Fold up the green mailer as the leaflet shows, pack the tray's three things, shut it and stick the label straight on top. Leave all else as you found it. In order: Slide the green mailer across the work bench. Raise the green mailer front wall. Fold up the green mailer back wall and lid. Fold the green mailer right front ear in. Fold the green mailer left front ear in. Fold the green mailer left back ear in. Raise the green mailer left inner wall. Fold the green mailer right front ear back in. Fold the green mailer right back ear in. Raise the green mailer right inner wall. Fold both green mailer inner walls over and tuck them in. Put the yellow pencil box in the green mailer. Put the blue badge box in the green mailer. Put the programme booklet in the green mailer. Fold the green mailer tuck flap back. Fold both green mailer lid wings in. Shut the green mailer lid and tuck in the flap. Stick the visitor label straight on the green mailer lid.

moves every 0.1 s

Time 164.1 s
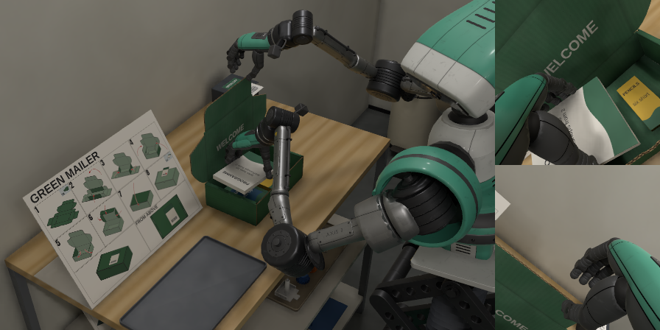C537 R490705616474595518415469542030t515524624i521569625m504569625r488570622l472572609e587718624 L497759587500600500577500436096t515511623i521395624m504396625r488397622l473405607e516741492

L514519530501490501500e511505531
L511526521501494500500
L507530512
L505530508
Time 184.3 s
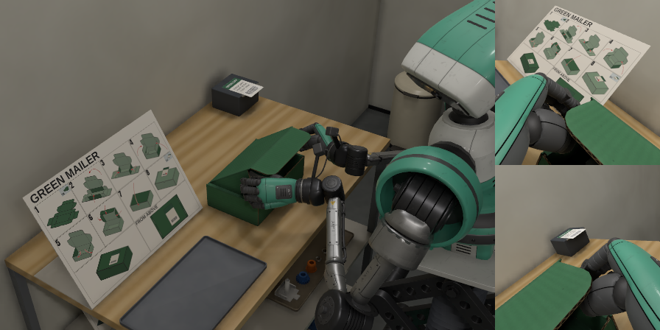C537 R523759615413541528519477595000t516541624i521557627m504552625r488545621l472549610e635764613 L494759567441541570581524554003t516458623i519438626m504443624r488447620l472447609e543765466

L499502500498502500500t499501500i499501500m500499500r500499500l500498500
L501502500t499503500i500500499m500498500r500497500l500497500
Rt494519491i499476490r501498499 L506500497498501500500t499511501i501495499m500492500r500491501l500492500
L511498493498502500500t500506501i501500499m500495500r500494501
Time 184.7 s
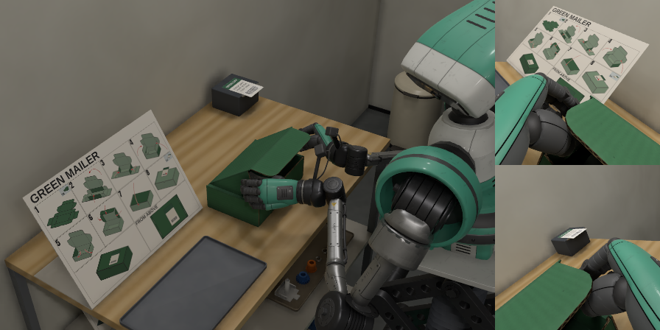C537 R523759615413541527519477595000t515541624i520556627m504552625r488545621l472549610e635764613 L495759566442542570582525552014t515464623i519433626m504438625r488441620l472441609e543765464

Ri499475489 L516494488498503500500t500510501i502496499m500491500r500491501l499489501e499495484
L517491483497504499500t500505501i502499499m500497501r500495501l500493501
L506487477494503495500t500510501i502492499m500493501r500490501l500490500
L491483474491502491500t500505500i501498500m500499500r500496500l501496500
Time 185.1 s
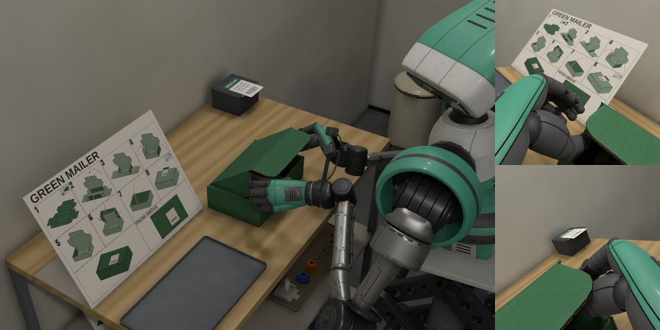C537 R523759615413541527519477595000t515540624i520555627m504552625r488545620l472549610e635764613 L500755560447547570584525547025t515471624i521431625m504433625r488434622l472432609e542762456

R499503499 L479479477487504488500t500508500i500494501m500494500r500492500l501492500
L476476485484507489500t500503500i500500501m500498500r500498500l500497500e473478493
L481474497482512493500t501507500i500495500m500493500r500493500l500493500
L488474509480517498500t501502500i500500499m500498500r500498500l500498500
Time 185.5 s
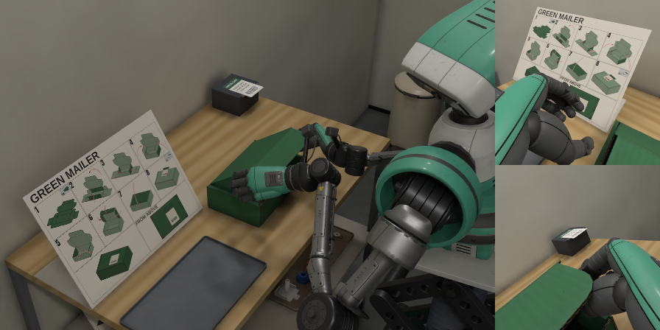C537 R523759615413541527519477595000t515540624i520555627m504552625r488545620l472549610e635764613 L492745554464570562593522529038t515479624i521425625m504427625r488426622l472424609e533753453

Rt494521491i499477490m501500500r500499500 L492474516479521500500t500507500i500494500m500493500r500493500l500493500
L493474518479522501500t500502500i500499500m500498500r500498500l500498500
L494475519480522502500t500507500i500494500m500493500r500493500l500494500
L498477521481522503500t500502500i500499500m500499500r500499500l500499500e474477524
